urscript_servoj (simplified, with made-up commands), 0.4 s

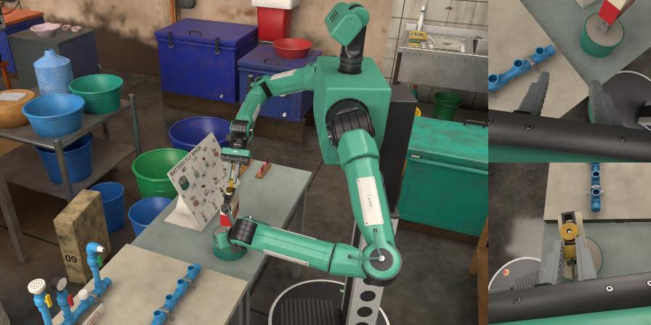R joints 59 41 -87 120 -119 42 0, 453 6 325, 13 70 -71, 98 -18 0, 15. L joints -18 57 5 117 -90 61 125, 444 344 305, 30 -64 -70, -91 -42 -1, 50. Torso joints 848. Base. Camera 337 1480 1277, 4 -86 -51, -100 -5 0
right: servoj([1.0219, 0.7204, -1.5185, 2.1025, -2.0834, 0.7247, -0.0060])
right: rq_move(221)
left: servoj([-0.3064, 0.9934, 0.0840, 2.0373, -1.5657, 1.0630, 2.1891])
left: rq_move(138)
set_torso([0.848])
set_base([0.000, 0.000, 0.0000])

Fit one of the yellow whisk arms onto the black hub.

right: servoj([1.0088, 0.7124, -1.5255, 2.0845, -2.0897, 0.7182, -0.0144])
right: rq_move(255)
set_base([0.000, 0.000, -0.0001])
